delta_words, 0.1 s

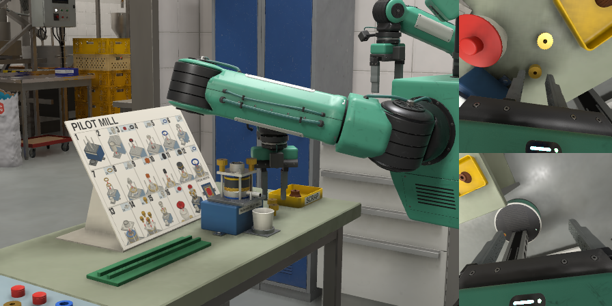R 440 136 1861, 1 100 0, 69 -1 72, 110. L 111 387 1616, 1 100 0, 99 -1 10, 35. Camera 440, 0 17 99, 100 0 0

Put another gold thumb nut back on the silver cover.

R right 0 L down 5 near 1
